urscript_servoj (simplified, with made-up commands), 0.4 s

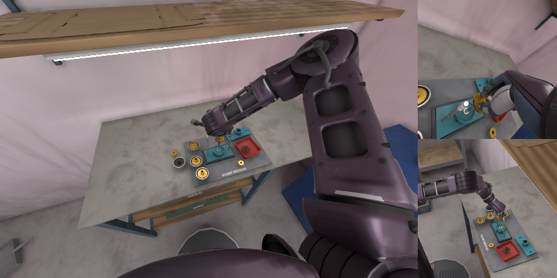R joints 111 19 -138 112 61 -68 140, 505 -103 1053, 4 4 -100, 80 -60 1, 9, tips 13 27 104, 20 46 105, 5 50 105, -9 36 47, -18 35 42. Torso joints 807. Base. Head -7 52. Camera 124 -10 1521, 62 -8 -78, -12 -99 0
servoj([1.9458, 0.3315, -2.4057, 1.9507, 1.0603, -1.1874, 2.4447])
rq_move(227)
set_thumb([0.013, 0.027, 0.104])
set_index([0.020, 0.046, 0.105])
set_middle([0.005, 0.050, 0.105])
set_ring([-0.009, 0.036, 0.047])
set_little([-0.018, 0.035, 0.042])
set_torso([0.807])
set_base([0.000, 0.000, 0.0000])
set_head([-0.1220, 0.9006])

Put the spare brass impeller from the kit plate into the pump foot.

servoj([1.7437, 0.5154, -2.3149, 2.0282, 0.6634, -1.2115, 2.6397])
rq_move(255)
set_thumb([0.012, 0.038, 0.101])
set_index([0.019, 0.043, 0.103])
set_middle([0.005, 0.043, 0.103])
set_base([0.000, 0.000, -0.0002])
